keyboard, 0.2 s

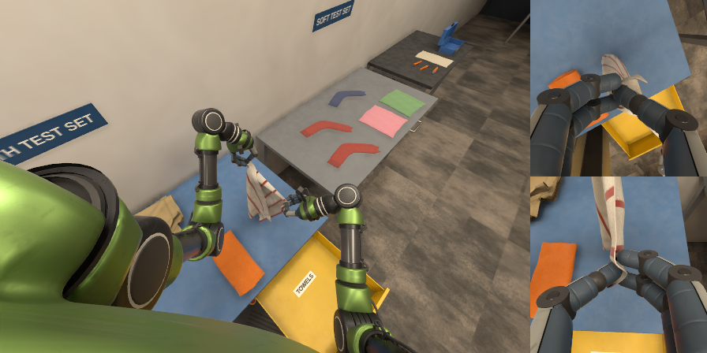R 84 680 348, -53 68 49, 66 -3 75, 0, tips 0 -5 141, 12 7 144, -12 5 144. L -74 595 487, 9 99 9, 99 -10 14, 0, tips 0 4 142, 12 -6 144, -12 -5 144. Base. Head 20 55. Camera 1823, 0 82 57, 100 0 0

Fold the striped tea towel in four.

R> d1 r11 s6 e1 L> a2 f2
